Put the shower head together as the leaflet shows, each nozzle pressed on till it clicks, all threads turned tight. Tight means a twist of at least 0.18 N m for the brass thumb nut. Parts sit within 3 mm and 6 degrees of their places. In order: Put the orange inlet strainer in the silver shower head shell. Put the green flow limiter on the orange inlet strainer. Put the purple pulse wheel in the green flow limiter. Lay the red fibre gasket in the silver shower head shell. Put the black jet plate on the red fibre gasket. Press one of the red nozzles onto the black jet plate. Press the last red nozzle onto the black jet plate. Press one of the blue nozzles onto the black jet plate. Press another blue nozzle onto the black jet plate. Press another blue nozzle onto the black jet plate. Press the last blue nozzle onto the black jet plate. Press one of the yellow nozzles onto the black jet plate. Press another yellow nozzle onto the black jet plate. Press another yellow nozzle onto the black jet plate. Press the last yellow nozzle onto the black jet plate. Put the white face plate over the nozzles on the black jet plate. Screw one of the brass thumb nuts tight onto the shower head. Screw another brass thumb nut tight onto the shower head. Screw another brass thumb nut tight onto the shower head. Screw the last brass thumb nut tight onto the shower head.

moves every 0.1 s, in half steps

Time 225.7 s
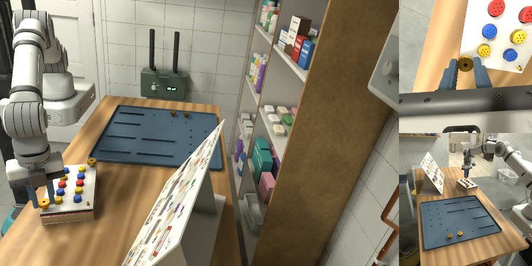C530 R418636385500600500587500549029e386552469

hold
hold
hold
R500502500500490500500
R500500500500474500500
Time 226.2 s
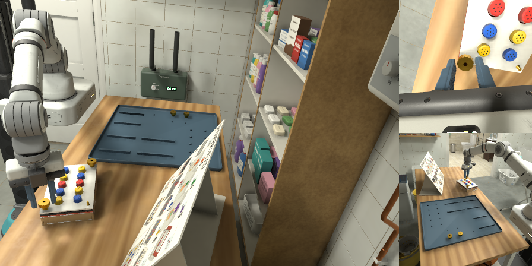C530 R418636385500600500586500552031e386552469

R500500500500448500500
R500500500500418500500
R500500500500396500500
R500500500500388500500
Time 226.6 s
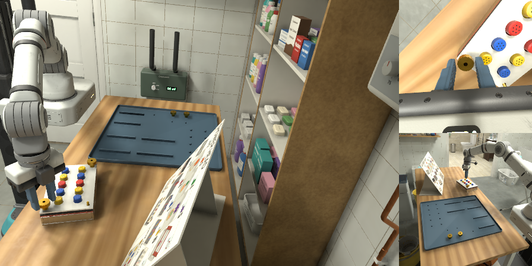C530 R418637385500600500547500588031e386552469

R500500500500386500500
R500498500500386500500
R500498500500388500500
R498500501500388500500
